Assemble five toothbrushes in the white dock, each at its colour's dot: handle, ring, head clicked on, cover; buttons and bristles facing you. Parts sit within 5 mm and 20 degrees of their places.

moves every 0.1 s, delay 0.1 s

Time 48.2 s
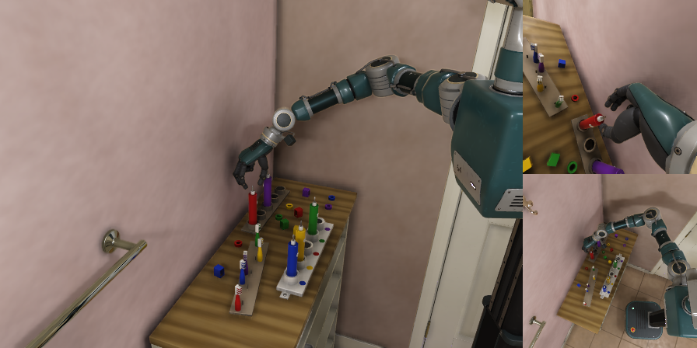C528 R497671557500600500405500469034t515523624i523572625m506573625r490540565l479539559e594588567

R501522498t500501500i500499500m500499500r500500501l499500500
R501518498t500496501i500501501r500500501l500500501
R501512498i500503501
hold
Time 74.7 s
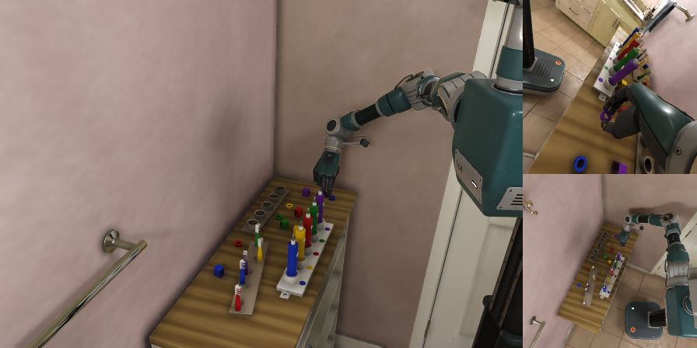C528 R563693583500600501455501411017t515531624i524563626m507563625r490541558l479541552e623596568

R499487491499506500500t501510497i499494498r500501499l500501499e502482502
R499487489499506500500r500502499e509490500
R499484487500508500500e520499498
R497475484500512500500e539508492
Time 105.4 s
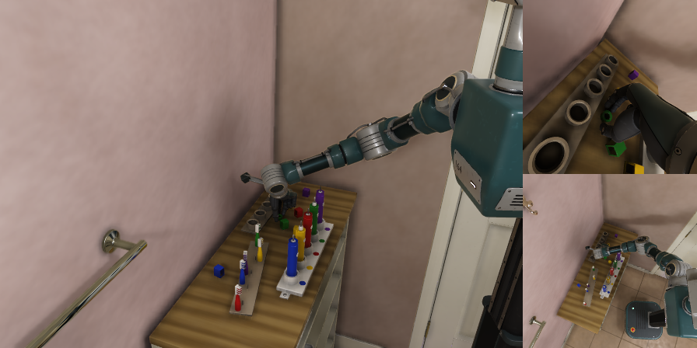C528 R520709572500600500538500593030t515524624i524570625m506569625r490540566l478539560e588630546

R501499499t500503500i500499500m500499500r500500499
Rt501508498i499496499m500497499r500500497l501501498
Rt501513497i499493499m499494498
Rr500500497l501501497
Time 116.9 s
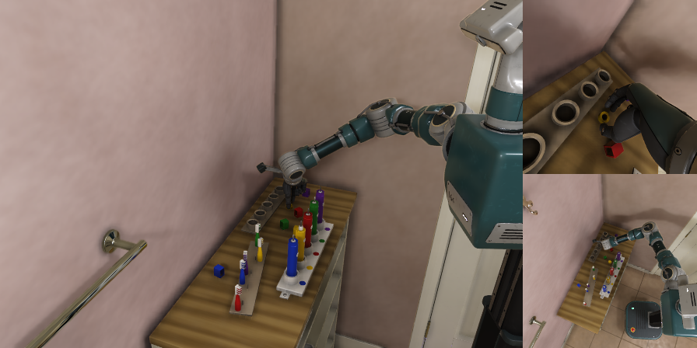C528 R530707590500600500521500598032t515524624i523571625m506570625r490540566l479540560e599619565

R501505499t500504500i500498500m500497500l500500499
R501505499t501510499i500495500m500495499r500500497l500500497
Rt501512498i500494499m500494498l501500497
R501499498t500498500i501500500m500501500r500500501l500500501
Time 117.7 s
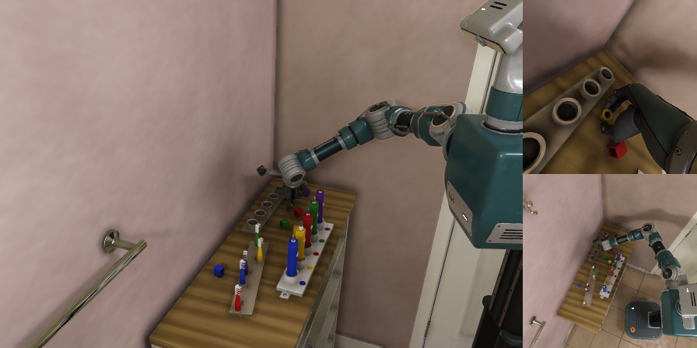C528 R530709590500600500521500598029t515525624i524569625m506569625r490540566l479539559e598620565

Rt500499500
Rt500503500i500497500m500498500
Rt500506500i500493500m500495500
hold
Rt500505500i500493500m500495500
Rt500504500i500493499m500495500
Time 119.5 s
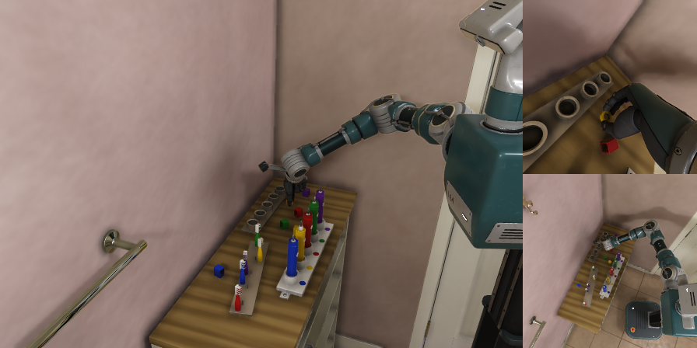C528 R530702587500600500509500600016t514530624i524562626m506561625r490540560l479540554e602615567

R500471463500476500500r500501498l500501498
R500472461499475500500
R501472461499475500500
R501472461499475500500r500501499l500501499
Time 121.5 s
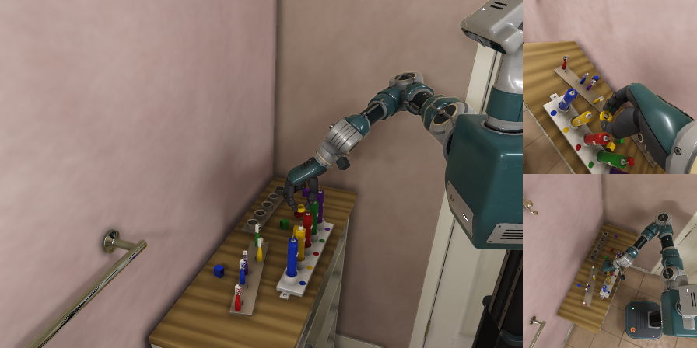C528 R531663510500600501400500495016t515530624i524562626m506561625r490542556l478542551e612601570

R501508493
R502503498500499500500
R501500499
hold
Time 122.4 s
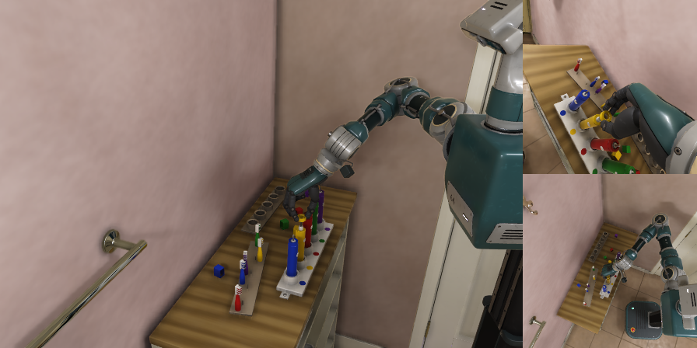C528 R531666506500600500401500487016t515530624i524562626m506561625r490542556l478542551e610603570

R501512499
R501512498
R501511498
R501509499
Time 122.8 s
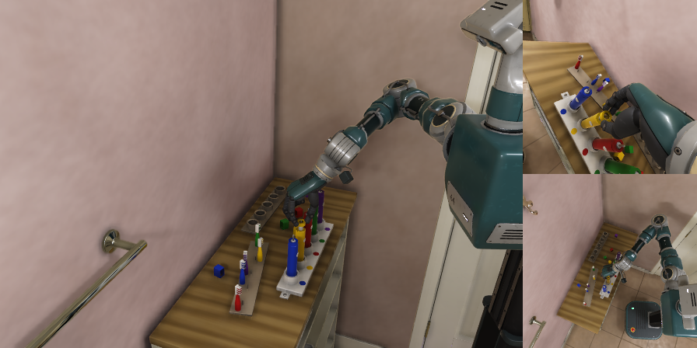C528 R531671506500600500401500487016t515530624i524562626m506561625r490542556l478542551e610605569

R501508499
R501507499i498490497r500501500
R501505499
hold
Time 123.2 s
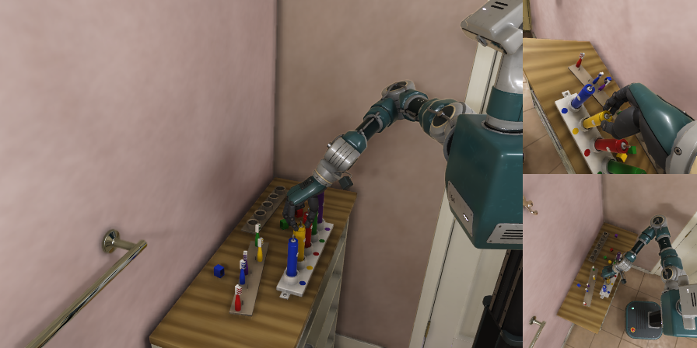C528 R531674506500600500401500487016t515530624i524562626m506561625r490542556l478542551e609606569

hold
R501500499t501507498i499494498m500498499
R500500499t500501500i500499500m500499500
Rt500499500i500501500m500501500
R501499498t500499500i500502500m500502500
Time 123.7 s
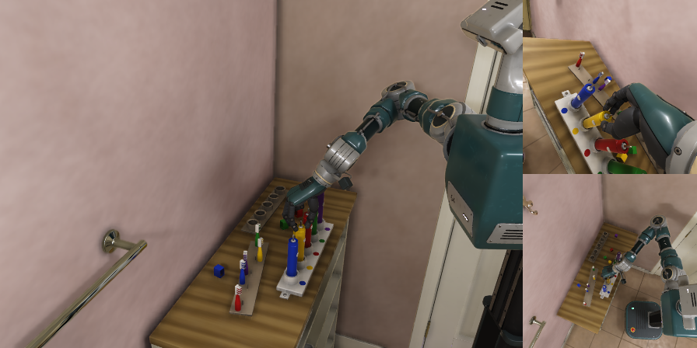C528 R531675506500600500401500487017t515529624i524562626m506561625r490543556l478542551e609606569

R501494498t500499500i500503500m500503500
R501486498t500498500i500503500m500503500
R497474498t500493500i500508500m500508500r500499502l500499501
R491467497i500508499m500508500r500500504l501498505
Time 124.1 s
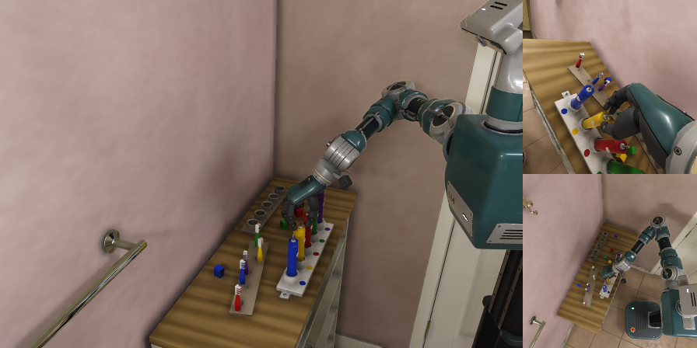C528 R530672506500600500401500487022t515527625i524565626m506564625r490543556l478542551e609606569

R475476494r500499504l500499503e482507498
R459493491r500498506l501498505
R450511489m500501500r500498505l501499504
R451524489r500499504l501499504
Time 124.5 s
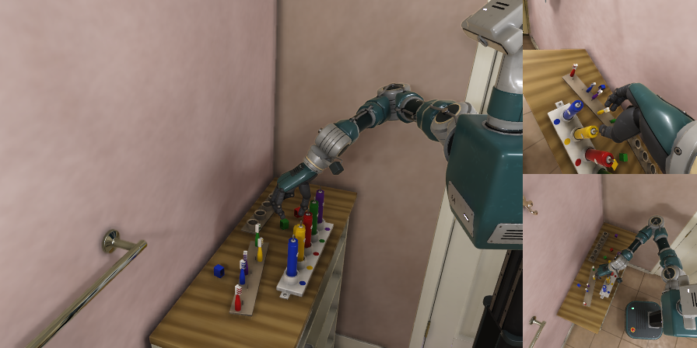C528 R521664504500600500401500487036t515521625i524573625m506572625r490541561l478540555e602609568

R456531490501500501500r500500502
R460533491i500499500r500500502
R465533492l500500501
R470532493500500501500
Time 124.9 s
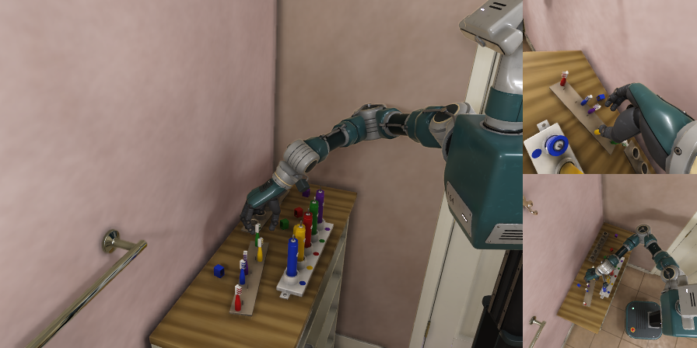C528 R502675500501600500401501487037t515521625i524573625m506572625r490540565l479539559e587622560

R480525496
R490517497
R498508499
R501503499
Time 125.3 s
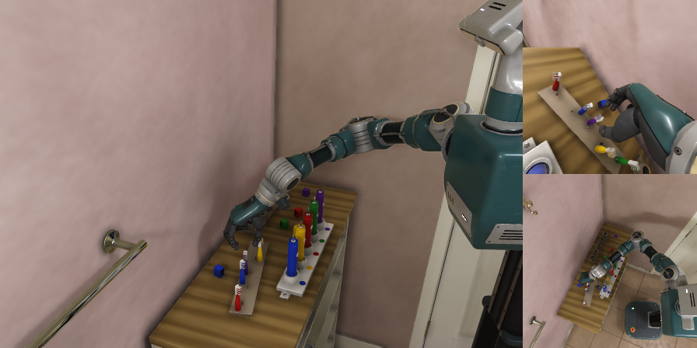C528 R492685498500600500401500486036t515521625i524572625m506572625r490540566l478539560e580629555

hold
hold
R501505499t500503499i500498500m500498500
R501511499t501505499i499499500
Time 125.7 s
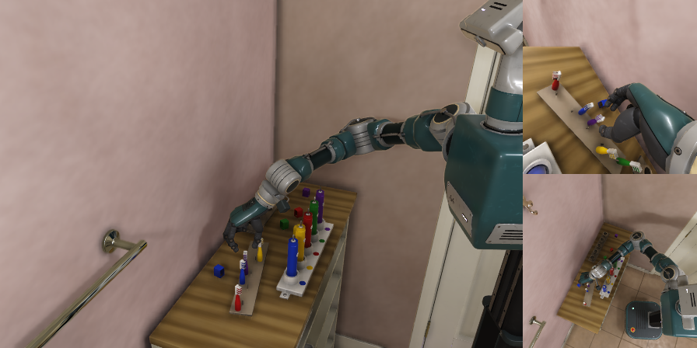C528 R492686498500600500401500487036t515521625i524572625m506572625r490540566l478539560e580629555

R502519499t500502500e500504498
R501524498t500503500i500499500
R501527498t500507499i500497500m500497499r500500498l501500498
R501528499t500499500i500499500m500500501r500499500l501500500
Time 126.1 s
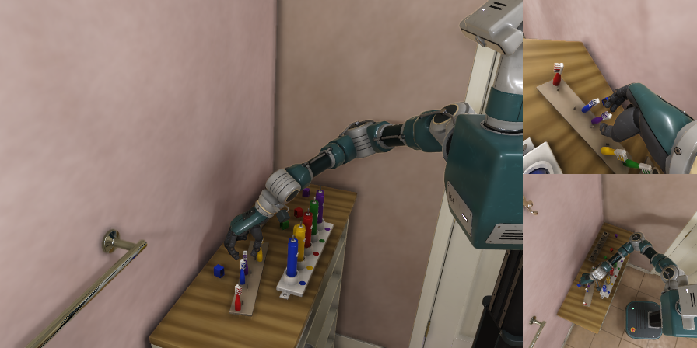C528 R492695498500600500401500487030t515525624i524570625m506570625r490540566l478539560e580631554

R502522499m500501500r500500501
R502515499r500500501l500500501
R501507499i500501500
hold
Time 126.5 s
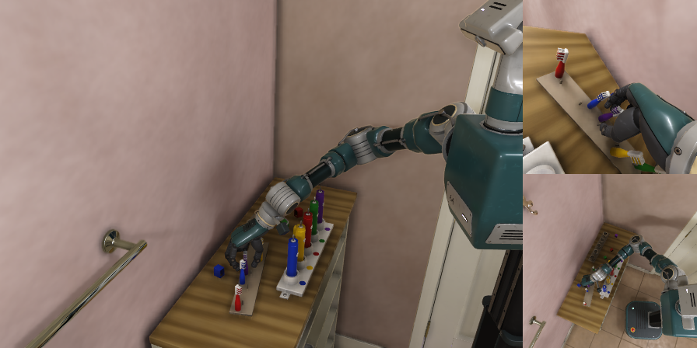C528 R493703498500600500401500487031t515524624i523570625m506571625r490540566l479539560e581635552

hold
R501499499
Rt500503500i500498500m500498500
Rt500505500i500496500m500496500
Rm500496500
Rt500504500i500496500m500496500
Rt500504500i500496500m500496500
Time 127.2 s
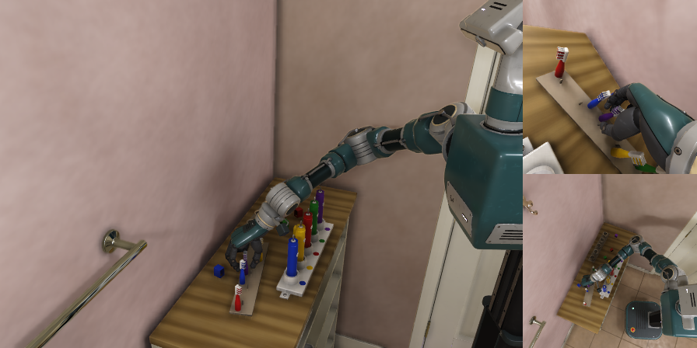C528 R493703498500600500401500487025t515527624i523567625m506567625r490540566l479539560e581636552

Ri500496500m500496500
Rt500503500i500496500m500496500
Rt500503500i500496500m500496500
Rt500504500i500496500m500496500
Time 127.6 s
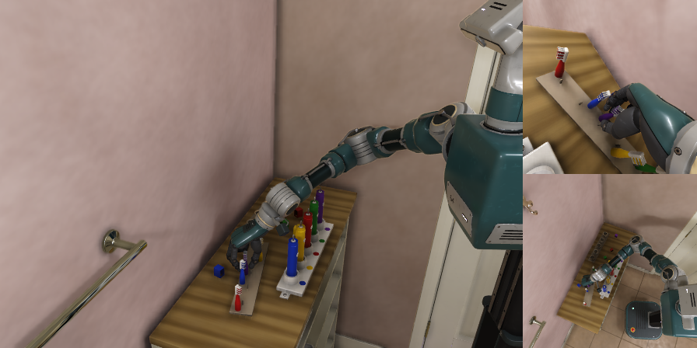C528 R493703498500600500401500487016t515531624i523562625m506563625r490540566l479539560e581636552

Rt500504500i500496500m500496500
Rt500504500i500496500m500496500
Rt500499500i500496500m500501500
Ri500495500m500501500
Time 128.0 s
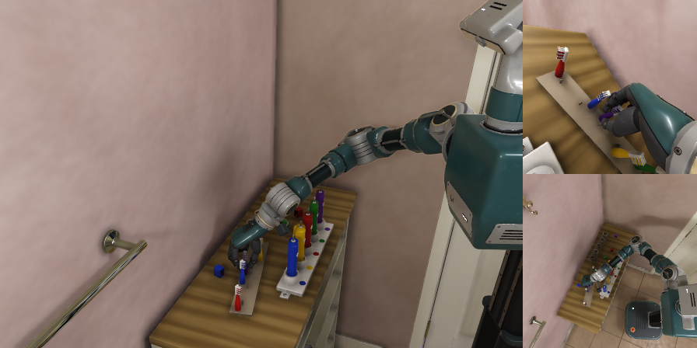C528 R493703498500600500401500487009t515534625i524558625m507559625r490540566l479539560e581636552

Rt500508498i499498499m500496499r500500499l500500499
Rt501516495i499496498m499493497r500500497l500500497
Rt501512496i499499498m499495498l501500497
R501499499t501511497i499496498m500495498r500500497
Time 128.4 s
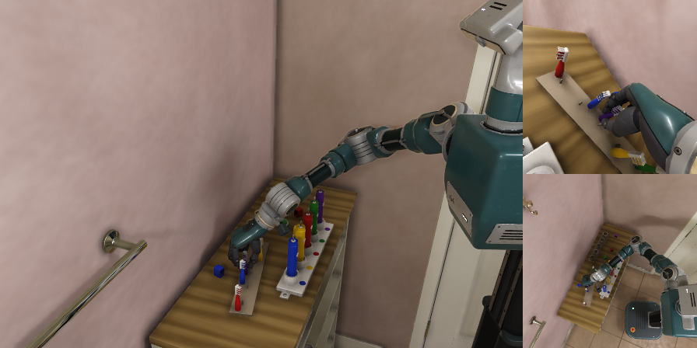C528 R493703498500600500401500487007t515534624i524556625m507558625r490540566l479539559e581636552

R501493499t501512496i499494497m500494497r500500497l501501497
R501485499500499500500i499493498m500493497
R501471499500494500500t501513496r500500497
R502460500500488500500r500501497l500500498
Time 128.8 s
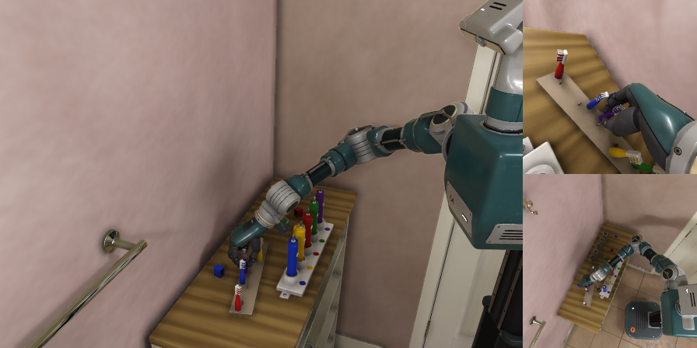C528 R493702498500600500401500487006t515536624i524557625m506558625r490540562l479540555e581635552

R507455505500484500500t502515495i498493498m499492497l500500498
R514457511500481500500t502516494i498492497m499491496r500501497l500500498
R523465519500480500500l500501498
R531472526500480500500t502518493i498490496m500491495r500501498
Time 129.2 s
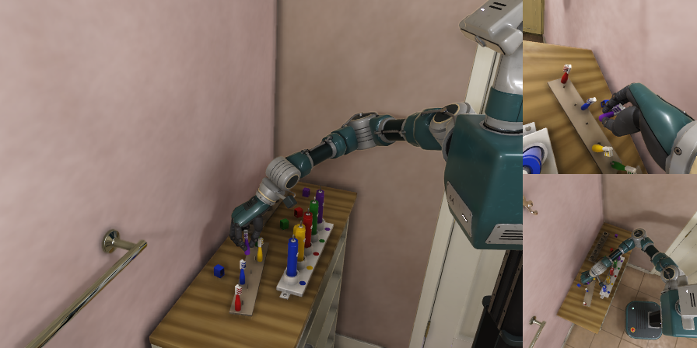C528 R495684500500600500406500466005t515537624i523557625m506558625r490541558l479540553e584624558

R537479533500480500500l500501499
R540482536500480500500m500491496r499501499l500501499
R541484537500480499500
R541484536499480499500
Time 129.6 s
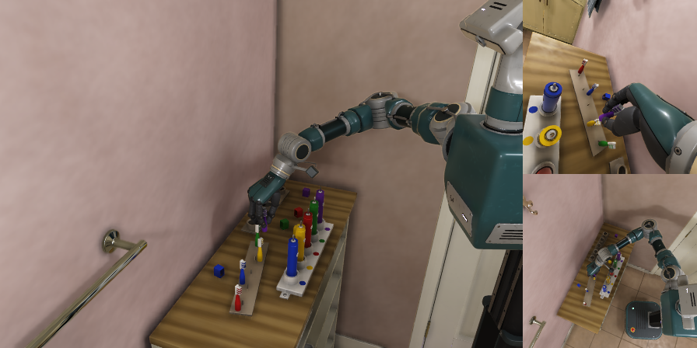C528 R509675513499600501419500441005t515537624i523557625m506557625r490542556l478541551e598611567

R541484536499479499500
R542485537500479500500
R542484537500480500500
R541484538500480499500
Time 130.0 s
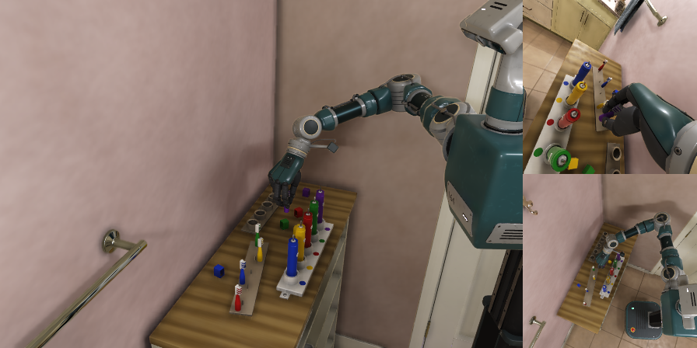C528 R525668528499600500439500421005t515537624i523557625m506558625r490542556l478542551e613599570

R541484537500480499500
R541485537500480499500
R539488534500481499500
R534492530500483499500
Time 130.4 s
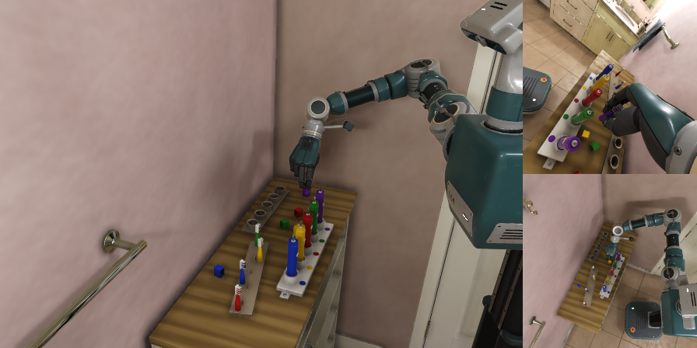C528 R541662544499600500463500407005t515537624i523557625m506558625r490542556l478542551e624589569

R524500521501487499500
R514506512501492499500t501517493r500501500
R506506504
Rt500511496i499494497m500493497
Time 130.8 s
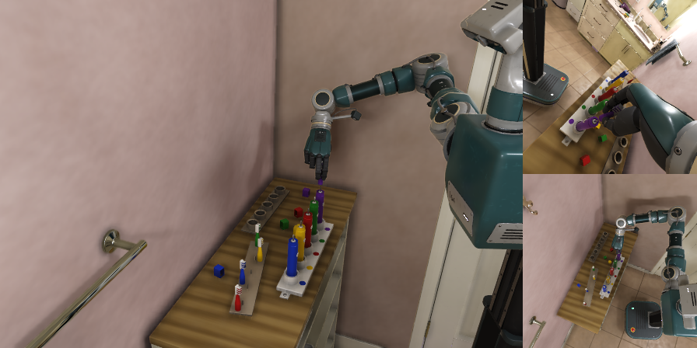C528 R551661554499600500481500402005t515537624i523557625m506558625r490542556l478542551e628586569

R501500499
Ri499494498
R501500499500500500500
R501501500497498501500
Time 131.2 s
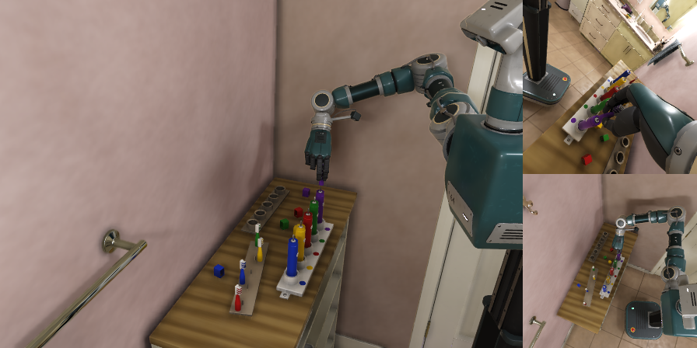C528 R551661554500600500482500402005t515536624i523557625m506558625r490543556l478542551e628586569

R502504501495497503500
R501506500496498503500t501513496
R501507499t501514495i499493497
R501508498m500492496
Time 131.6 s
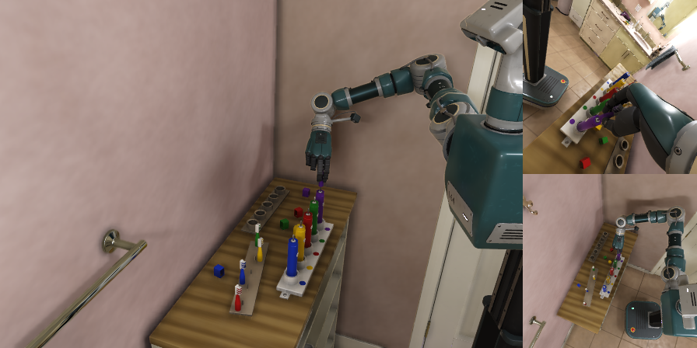C528 R551663554497600495485495401005t515536624i523556625m506558625r490543556l478542551e627586569

R501509499
R501510499t501515495
R501512499t501517494i498493497m499491496
R501510499t501518493i498492497
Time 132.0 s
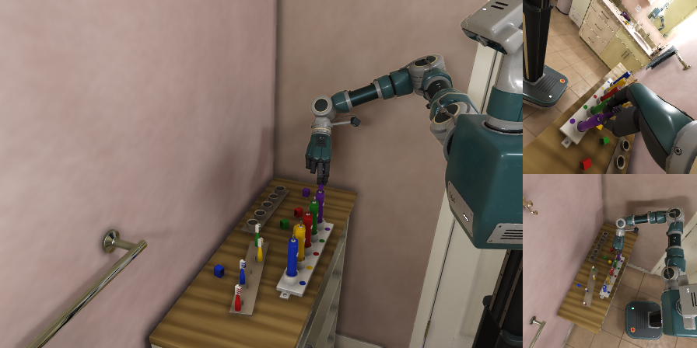C528 R551666554497600495485495401005t515536624i524556625m507558625r490543556l478542551e626587569

R502509499
R502512499
R501513499
R501513499t502518493
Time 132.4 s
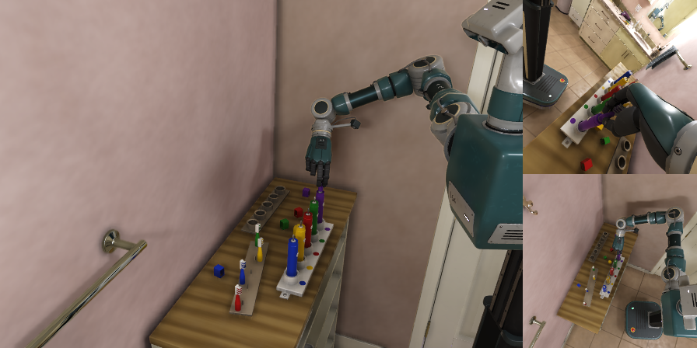C528 R551667554496600495485494401005t515537623i524556624m506558624r490543556l478542551e626588569

hold
R501509499
hold
R501508499t502514495i499494498m500493497
R501505499t501505499i499498499m500498499
R502501499t500499500i500501500m500501500
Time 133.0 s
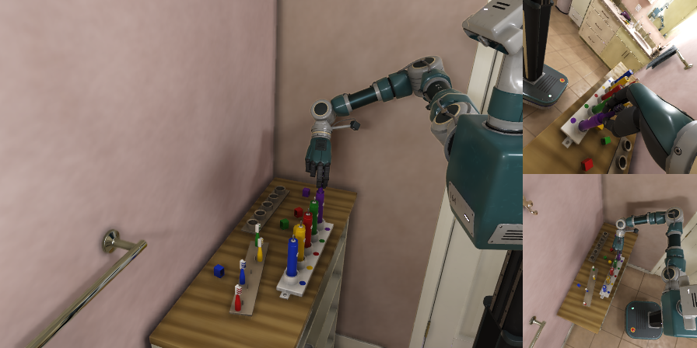C528 R551668554496600495485494401005t515537623i524556625m506558624r490543556l478542551e625588569

R501500498t500499500i500501500m500501500
R501500498t500498500i500502500m500502500
R501494498t500498500i500502500m500502500
R501486498t500494500i500507500m500506500r500499501l500499501
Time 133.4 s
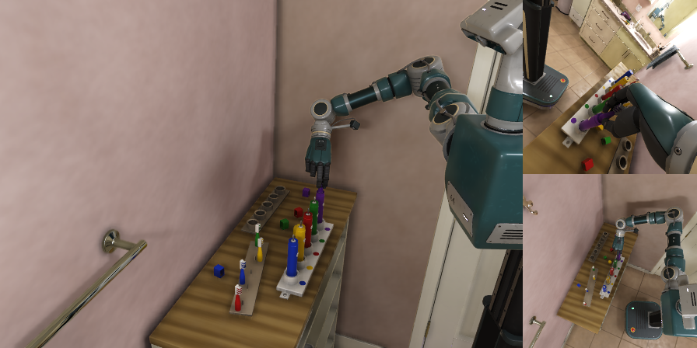C528 R551668554497600495485495401009t515534624i524558625m506560624r490543556l478542551e626588569

R501471498t500490500i500512500m500510500r500498504l501497503e507498499
R500460497t500491501i500510501m500509501r500499504l500499504
R493457490m500505501r500499507l501499503
R485462481l501500505
